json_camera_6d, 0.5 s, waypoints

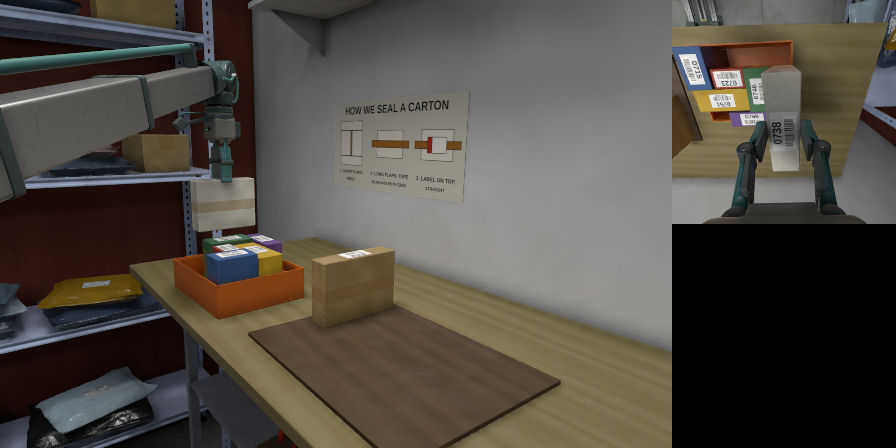R -274 -115 1066, -1 98 19, -62 -15 77, 42. Base. Camera 1203, 1 -98 -19
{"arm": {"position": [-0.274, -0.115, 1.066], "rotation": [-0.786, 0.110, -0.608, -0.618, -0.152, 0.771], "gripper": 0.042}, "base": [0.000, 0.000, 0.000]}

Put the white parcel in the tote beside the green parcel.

{"arm": {"position": [-0.274, -0.043, 1.077], "rotation": [-0.786, 0.118, -0.607, -0.618, -0.162, 0.769], "gripper": 0.038}, "base": [0.000, 0.000, 0.000]}
